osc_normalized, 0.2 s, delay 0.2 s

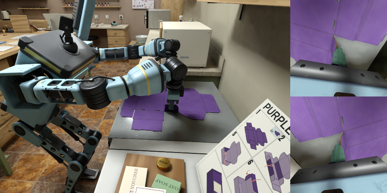R 679 -120 54, -2 23 -97, -7 97 23, 0. L 658 179 54, 2 -23 -97, -7 97 -23, 0. Base. Camera 683 -836 491, -15 87 -48, 98 17 0

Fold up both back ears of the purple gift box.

[-0.012, 0.145, -0.048, 0.011, -0.011, -0.001, 1.00, 0.013, -0.139, -0.048, -0.007, 0.010, -0.009, 1.00, 0.000, 0.000, 0.000]
